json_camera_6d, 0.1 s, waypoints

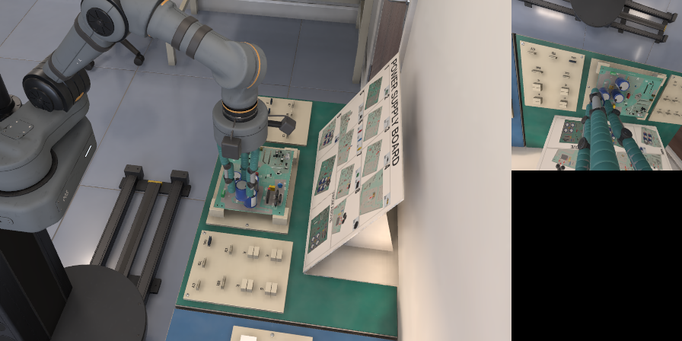R -28 29 1144, 0 68 73, -72 -51 48, 29. Base. Camera 1775, 0 -68 -73
{"arm": {"position": [-0.028, 0.029, 1.144], "rotation": [-0.699, 0.521, -0.490, -0.715, -0.510, 0.478], "gripper": 0.029}, "base": [0.000, 0.000, 0.000]}

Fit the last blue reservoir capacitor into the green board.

{"arm": {"position": [-0.039, 0.017, 1.155], "rotation": [-0.874, 0.355, -0.332, -0.486, -0.638, 0.597], "gripper": 0.026}, "base": [0.000, 0.000, 0.000]}
